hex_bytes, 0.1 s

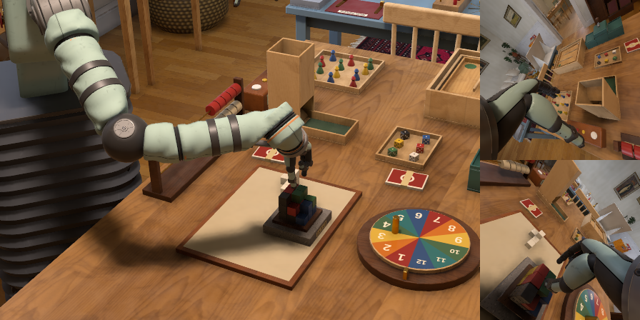R 81 920 1382, 2 100 -2, 49 0 87, 22, tips 13 14 104, 13 63 105, 6 36 61. L 8 702 1843, 0 100 0, -96 0 -28, 81, tips 13 10 103, 18 -89 104, 3 -89 105. Base. Camera 1038, -2 53 85, 100 5 0

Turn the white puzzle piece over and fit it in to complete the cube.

8B98F77FB7FF71E804BC88008008008037EF7FD800800800800800800800800800000800800800800800800800800800800800800
